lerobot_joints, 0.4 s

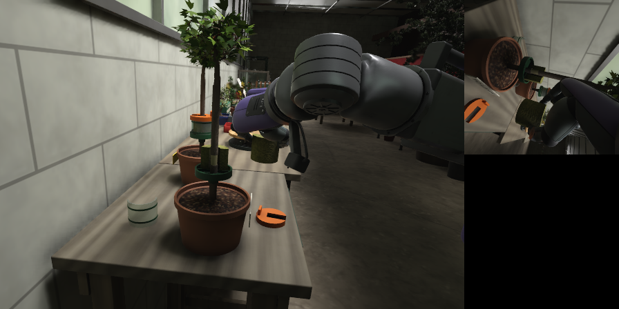R joints -32 104 67 -65 -94 9, 592 110 1063, -10 -83 -54, 99 -14 2, 24, tips 15 15 122, 15 74 123, 7 32 70, -8 29 64, -17 31 57. Torso joints 553. Base. Camera 507 596 1180, 27 -92 -29, -95 -30 5
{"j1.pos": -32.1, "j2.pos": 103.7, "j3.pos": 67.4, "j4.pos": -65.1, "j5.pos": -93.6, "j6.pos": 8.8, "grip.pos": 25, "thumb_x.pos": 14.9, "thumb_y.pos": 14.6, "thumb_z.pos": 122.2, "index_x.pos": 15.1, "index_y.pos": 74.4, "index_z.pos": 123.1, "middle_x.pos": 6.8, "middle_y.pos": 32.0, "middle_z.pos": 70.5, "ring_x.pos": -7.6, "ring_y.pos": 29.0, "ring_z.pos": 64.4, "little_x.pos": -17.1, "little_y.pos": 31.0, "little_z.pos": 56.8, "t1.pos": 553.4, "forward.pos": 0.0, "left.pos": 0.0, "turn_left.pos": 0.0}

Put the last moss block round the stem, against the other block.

{"j1.pos": -36.2, "j2.pos": 102.5, "j3.pos": 122.8, "j4.pos": -64.9, "j5.pos": -91.3, "j6.pos": 8.1, "grip.pos": 10, "thumb_x.pos": 16.0, "thumb_y.pos": 27.6, "thumb_z.pos": 119.9, "index_x.pos": 16.4, "index_y.pos": 61.9, "index_z.pos": 120.9, "middle_x.pos": 6.8, "middle_y.pos": 31.8, "middle_z.pos": 71.0, "ring_x.pos": -7.7, "ring_y.pos": 29.2, "ring_z.pos": 63.4, "little_x.pos": -16.7, "little_y.pos": 31.0, "little_z.pos": 57.4, "t1.pos": 553.4, "forward.pos": 0.2, "left.pos": 0.1, "turn_left.pos": 0.0}
